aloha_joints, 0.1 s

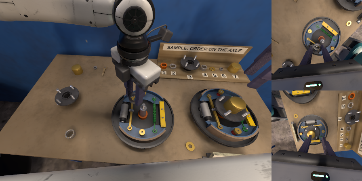R joints 124 79 -104 115 105 -105 -29, 359 -381 237, 0 0 -100, 91 -40 0, 47. L joints 107 11 -97 104 105 -83 38, 358 -16 170, 0 1 -100, -81 -59 -1, 38. Torso joints 368. Base. Head -4 54. Camera 143 -6 507, 58 -4 -81, -7 -100 0
[1.870, 0.191, -1.688, 1.820, 1.840, -1.454, 0.658, 0.30, 2.169, 1.374, -1.814, 2.010, 1.825, -1.833, -0.500, 0.37, 0.368, 0.000, 0.000, 0.000, -0.074, 0.947]

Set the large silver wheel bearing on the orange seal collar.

[1.862, 0.114, -1.676, 1.796, 1.837, -1.442, 0.713, 0.22, 2.169, 1.372, -1.814, 2.010, 1.826, -1.832, -0.498, 0.37, 0.368, 0.000, 0.000, 0.000, -0.074, 0.947]
